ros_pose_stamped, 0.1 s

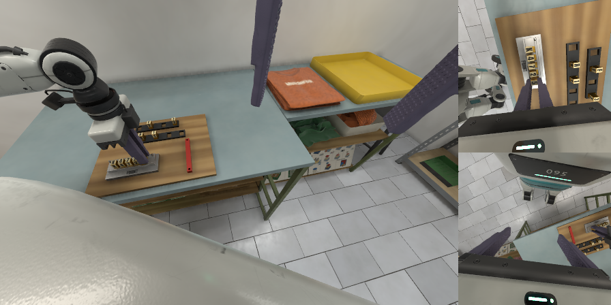R 304 -28 333, 0 0 -100, 0 100 0, 128. L 313 350 60, 1 0 -100, 86 51 1, 16. Base. Camera 141 23 430, 58 19 -80, 31 -95 0
right_pose: {position: {x: 0.3036, y: -0.0282, z: 0.3332}, orientation: {x: 0.000, y: -1.000, z: 0.000, w: 0.000}}
right_gripper: {position: 0.1280}
left_pose: {position: {x: 0.3133, y: 0.3504, z: 0.0599}, orientation: {x: 0.496, y: 0.869, z: 0.002, w: 0.002}}
left_gripper: {position: 0.0161}
base: {forward: 0.0000, left: 0.0000, turn_left: 0.000}

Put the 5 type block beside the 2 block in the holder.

right_pose: {position: {x: 0.3035, y: -0.0281, z: 0.3333}, orientation: {x: 0.000, y: -1.000, z: 0.000, w: 0.000}}
left_pose: {position: {x: 0.3133, y: 0.3504, z: 0.0529}, orientation: {x: 0.496, y: 0.868, z: 0.004, w: 0.004}}
left_gripper: {position: 0.0001}
base: {forward: 0.0001, left: 0.0000, turn_left: 0.001}
